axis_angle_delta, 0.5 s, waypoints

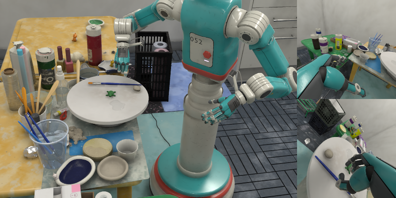R 270 -194 123, 4 3 -100, 81 58 4, 11, tips 11 16 72, 11 46 73, 4 29 49, -7 26 44, -14 26 39. L 314 146 152, 17 -83 -53, -97 -22 4, 63, tips 10 8 81, 14 -69 82, 3 -70 83, -8 -70 80, -19 -69 68. Camera 1139 474 793, -68 -45 -58, -57 82 4

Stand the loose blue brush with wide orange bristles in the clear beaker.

right position: 0.0 0.1 -3.5; rotation: 0.65 0.08 -0.75 0.5; gripper: 1.1; thumb: 0.0 0.0 0.0; index: 0.0 0.0 0.0; middle: 0.0 0.0 0.0; ring: 0.0 0.0 0.0; little: 0.0 0.0 0.0
left position: 0.0 0.0 0.0; rotation: -0.45 -0.89 0.03 0.1
